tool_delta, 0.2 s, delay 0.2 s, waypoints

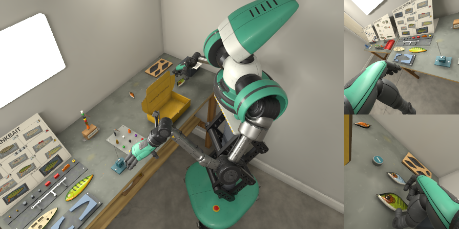R 18 1190 1452, 1 100 -1, -84 2 54, 30, tips 16 16 107, 16 78 107, 6 44 74, -10 40 66, -22 39 60. L -158 949 631, 0 100 0, 97 0 23, 96, tips 15 12 123, 21 -106 124, 4 -106 125, -13 -107 122, -28 -104 102. Base. Camera 1230, -3 73 68, 100 4 0

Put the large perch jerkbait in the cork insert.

R498498508499500502501t500501499i500500500m500500500r500500500l500500500 L499499500 B500500500
